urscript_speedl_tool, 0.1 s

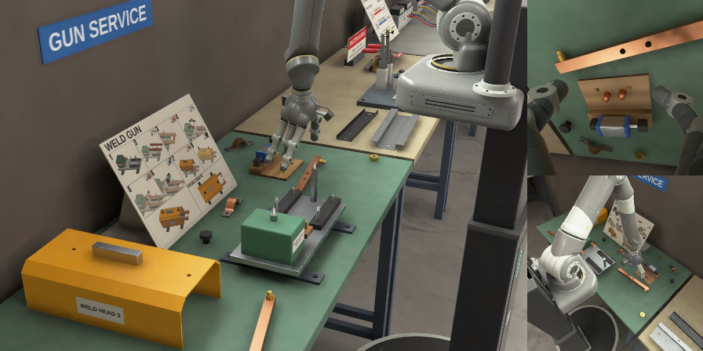R 113 743 1797, 3 97 23, -62 20 -76, 101, tips 0 -69 176, 30 125 157, 0 56 178, -30 119 162. Base. Camera 851, 0 42 91, 100 0 0

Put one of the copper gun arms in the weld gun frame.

speedl(in_tool([-0.005, 0.019, -0.002, 0.28, 0.01, -1.52]), a=5)
rq_move(116)
set_thumb([0.000, 0.029, 0.010])
set_index([0.000, 0.000, 0.000])
set_middle([0.000, -0.021, 0.001])
set_ring([0.000, 0.000, 0.000])
set_base([0.000, 0.000, 0.00])
